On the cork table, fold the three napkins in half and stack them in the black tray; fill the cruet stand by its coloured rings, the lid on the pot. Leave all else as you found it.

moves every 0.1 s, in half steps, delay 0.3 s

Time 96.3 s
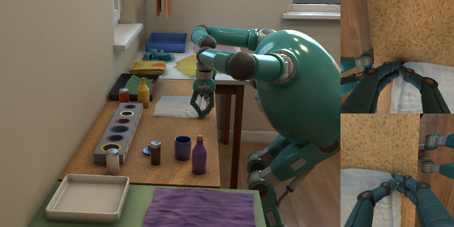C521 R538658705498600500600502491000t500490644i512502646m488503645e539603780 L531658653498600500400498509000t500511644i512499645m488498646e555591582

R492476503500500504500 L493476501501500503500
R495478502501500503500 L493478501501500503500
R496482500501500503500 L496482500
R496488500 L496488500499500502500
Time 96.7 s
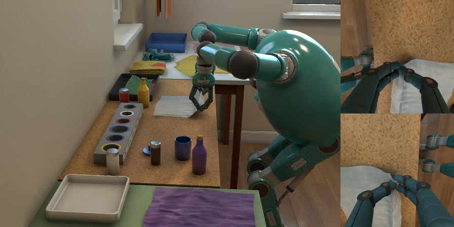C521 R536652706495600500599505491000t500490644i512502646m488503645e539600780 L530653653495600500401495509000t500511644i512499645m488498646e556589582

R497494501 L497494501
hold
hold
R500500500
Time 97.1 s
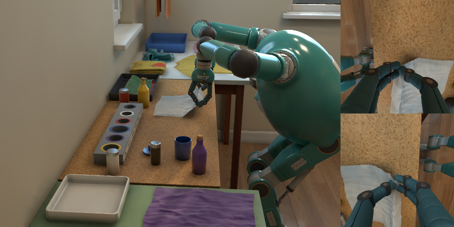C521 R535648706493600500599507491000t500490644i512502646m488503645e540597780 L529649653494600500401494509000t500511644i512499645m488498646e556589582

R498498499 L500500500
R493492501501500503500 L496492500501500503500
R488484501501500507500 L489484499501498507500
R483474503501500512500 L484474501501498512500
R477464502502500514500 L479464503502500514500
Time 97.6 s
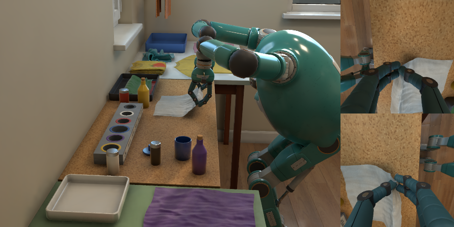C521 R535647706493600500599507491000t500490644i512502646m488503645e540597780 L528648654493600500401493509000t500511644i512499645m488498646e556589583

R473458505501500516500 L476458504501500516500
R471454504500500518500 L476454504500500518500
R471450506501500521500 L475450506501500521500
R472448507503500521500 L475450506501500521500
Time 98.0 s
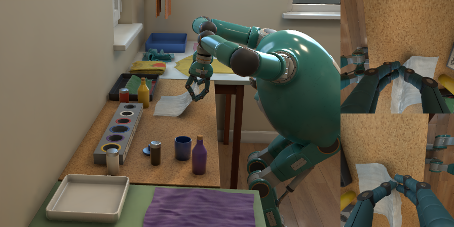C521 R530641706484599502598516491000t500490644i512502646m488503645e540593779 L524642654484599502402484508000t500511644i512499645m488498646e557587582

R474448508503500521500e513460502 L479450508501500521500
R479450508501500521500e514462504 L480448508501500521500
R482448509502500519500e514466509 L481448511502500519500
R485446513503500517500e519456507 L484446515502500519500
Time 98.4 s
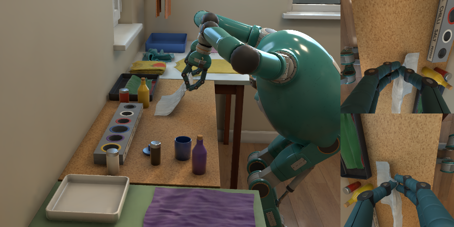C521 R524630708470595503595531492000t500490644i512502646m488503645e542587780 L519631655470595503405470508000t500511644i512499645m488498646e557586583

R487446518501500516500e526448515 L490448517501500516500
R490448522501500516500e525456521 L492448521501500516500e487480518
R492450525501500516500e522470524 L492450525501500516500e483478521
R493452530501500516500e521478526 L491452529501500516500e479480525
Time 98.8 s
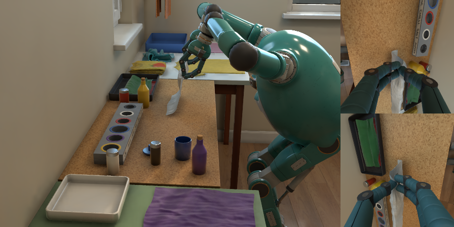C521 R520618710457590505590544492000t500490644i512502646m488503645e545578781 L515619658456590504410456508000t500511644i512499645m488498646e556583584

R490454535501500516500 L491454533501500516500
R490460540501500516500 L491460538501500516500
R489472546502500514500 L488472545501500516500
R487484551501500512500 L484484552501500512500
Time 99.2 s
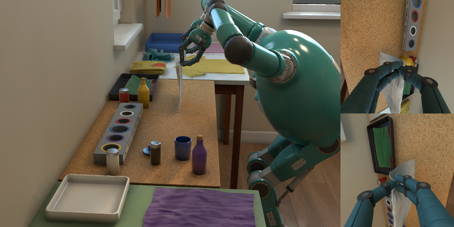C521 R518607716446584505584554493000t500490644i512502646m488503645e551570786 L512608664446584505416446507000t500511644i512499645m488498646e552579589

R484490557501502507500 L487490556501500507500
R488494558500502504500 L488494558500500504500
R490496557 L489496557500500504500
R490496559501500503500 L490496557e471482557
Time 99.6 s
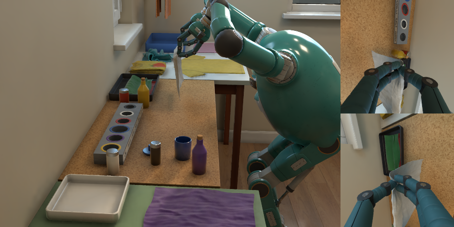C521 R515601727438578506578562493000t500490644i512502646m488503645e555569795 L510602674438578506422438507000t500511644i512499645m488498646e545576597

R488496558501500503500 L490496557501500503500
R489496557501500503500 L489498557501500503500
R486498558501500503500 L487500556500500504500
R484498557500500504500e535510543 L484498557
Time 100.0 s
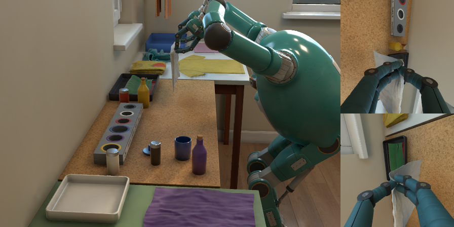C521 R513600740436577506576564493000t500490644i512502646m488503645e560572806 L507601687436577506423436507000t500511644i512499645m488498646e537572610

R481498555 L479498554501500503500
R475498552501500503500 L474498550501500503500
R465502545 L465500545501500503500
R456502537499500502500 L458502538
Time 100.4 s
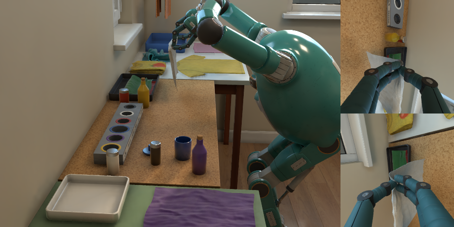C521 R510600752434575506575566493000t500490644i512502646m488503645e567575816 L504601700435575506425434506000t500511644i512499645m488498646e532570622

R450502531 L451504530
R450504527 L449502524
R450504521 L450502521
R455504516 L456502514e496504514
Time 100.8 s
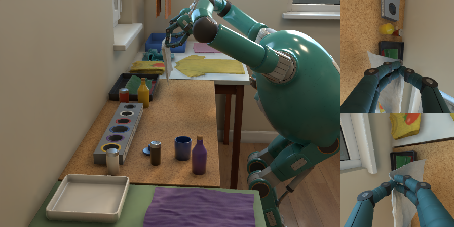C521 R502600761433574506574567494000t500490644i512502646m488503645e571578822 L496601709434575506426433506000t500511644i512499645m488498646e529571632

R464502510 L464502510e498502510
R475500506 L475502506e498502504
R488500503 L486502502
L496500500
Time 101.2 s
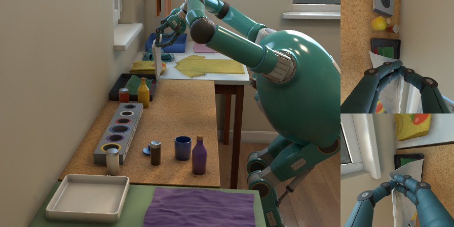C521 R491601766434574506574567493000t500490644i512502646m488503645e569581821 L486601713434575506426433506000t500511644i512499645m488498646e527573637

hold
hold
hold
hold
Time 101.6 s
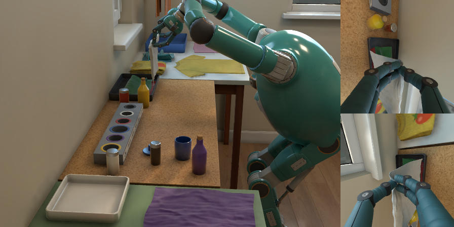C521 R489601766433574506574567494000t500490644i512502646m488503645e568581820 L483602714434574506426433506000t500511644i512499645m488498646e527573637

hold
hold
hold
hold
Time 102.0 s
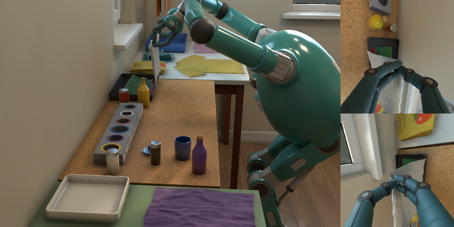C521 R489601766433574506574567493000t500490644i512502646m488503645e568581821 L483602714433574506426433506000t500511644i512499645m488498646e527573637

hold
hold
hold
hold
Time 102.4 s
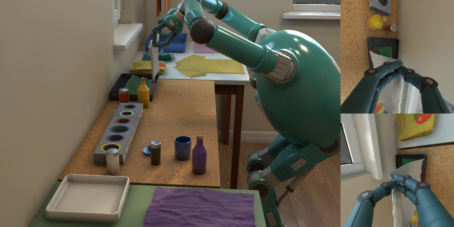C521 R489601766433574506574567493000t500490644i512502646m488503645e568581821 L483602714433574506426433506000t500511644i512499645m488498646e527573637

hold
hold
hold
hold
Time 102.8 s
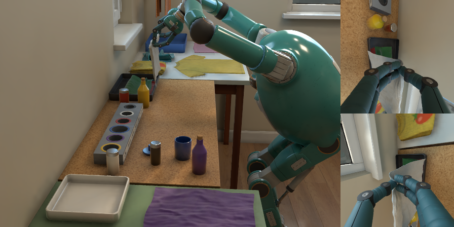C521 R489601766433574506574567493000t500490644i512502646m488503645e568581821 L483602714433574506426433506000t500511644i512499645m488498646e527573637

hold
R494500499 L495500497
R488500497 L488500497499500502500
R480504495 L482504496
R474506494501500503500 L476506495499500502500
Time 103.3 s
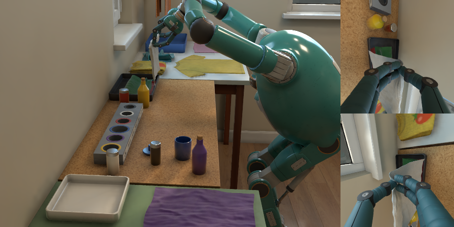C521 R489600766433574506574567493000t500490644i512502646m488503645e568581821 L483602714433574506426433506000t500511644i512499645m488498646e527573637

R470512497 L473510496501500503500
R470518497 L472514498501500503500
R474524499499500502500 L476522500500500504500
R479526501500500504500 L480528500
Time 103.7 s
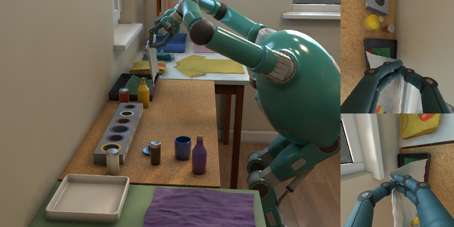C521 R484601765432573506573568494000t500490644i512502646m488503645e566582819 L479602713432574506427432506000t500511644i512499645m488498646e526574637

R483530503 L481530502
R481530502 L479530501
R477530502499500502500 L478530500499500502500
R475528501 L477528502
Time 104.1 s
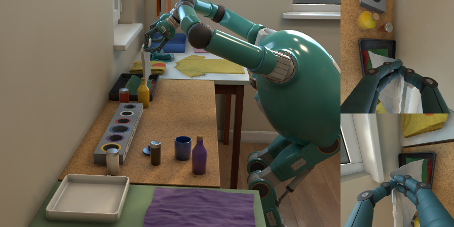C521 R479607765431572507572569494000t500490644i512502646m488503645e563585818 L474607713431572506428431506000t500511644i512499645m488498646e525577637

R477526502 L477526502
R477526502 L475526501502500501500
R477526502 L475526501
R475526501501500503500 L475526501
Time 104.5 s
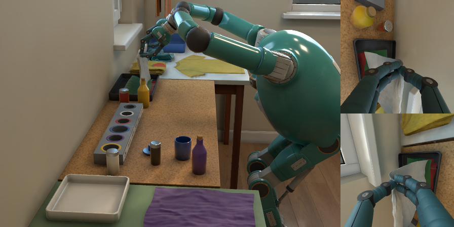C521 R474613766431572506572570494000t500490644i512502646m488503645e562588817 L469614713430572506429430507000t500511644i512499645m488498646e524581637

R474526503 L474524503499500502500
R474526503 L474526503
R475526501 L475526501
R477528502 L475526501
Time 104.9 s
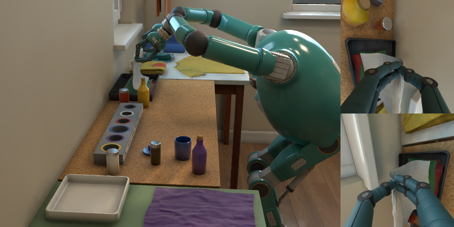C521 R468619766430571507571570494000t500490644i512502646m488503645e559591816 L463619714430571506429430506000t500511644i512499645m488498646e522584638

R477526502 L475526501
R477526502 L477528502
R477528502 L477526502
R477528502 L478528500e498508504
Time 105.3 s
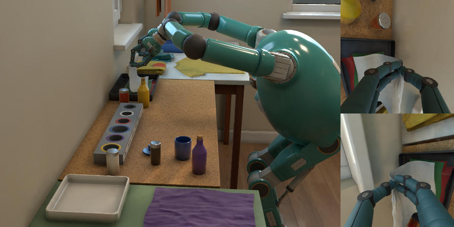C521 R463624767430571507571570494000t500490644i512502646m488503645e557594814 L458625714430571506429429506000t500511644i512499645m488498646e521588640

R478528500 L478528500
R479530501 L479528501
R483528503 L482528500
R486524502501500498500 L484524501501500498500
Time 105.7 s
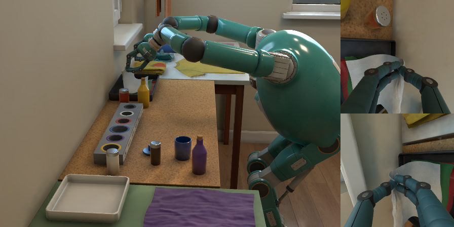C521 R458630767430571506571570494000t500490644i512502646m488503645e555597812 L453631715430571506429429507000t500511644i512499645m488498646e520591641

R491520500 L488520501
R493516501 L493514501
R496508500498500499500 L497506501
L500502500
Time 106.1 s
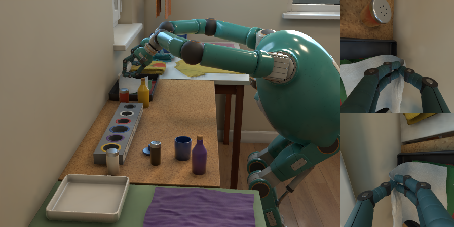C521 R454636768431572507571570494000t500490644i512502646m488503645e553601810 L449637715430572506429430506000t500511644i512499645m488498646e519594643

hold
hold
R502500501501500498500 L503500499500500496500
R505500503501500494500 L506500501500500491500
R508502502499500488500 L508502502499500488500
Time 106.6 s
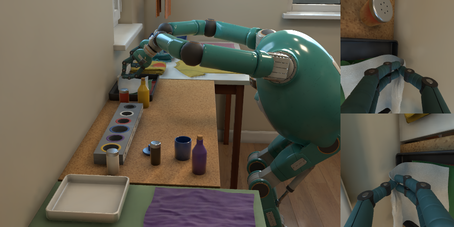C521 R453638768431572506572569493000t500490644i512502646m488503645e552602810 L448638715430571506429430506000t500511644i512499645m488498646e519595643

R510502502499500484500 L510502502498500486500
R513504502498500481500 L512504503498500481500
R513504502499500479500 L513506502499500479500
R513504502499500479500 L513506502499500479500
